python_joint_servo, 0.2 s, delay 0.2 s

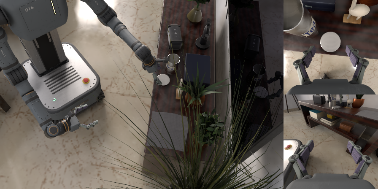R joints 10 1 55 77 -82 67, 444 -10 420, 4 96 -28, 100 -4 0, 100. L joints 2 24 97 2 -82 55, 497 414 475, 28 35 -89, 79 -62 1, 92. Torso joints 410. Camera 1077 -235 1810, -36 32 -88, 61 79 4
right.servo_j([0.182, 0.025, 0.961, 1.352, -1.433, 1.164])
right.gripper.move(0.100)
left.servo_j([0.028, 0.417, 1.696, 0.041, -1.431, 0.955])
left.gripper.move(0.092)
torso.move(0.410)

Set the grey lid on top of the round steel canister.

left.servo_j([0.059, 0.402, 1.571, 0.031, -1.335, 0.938])
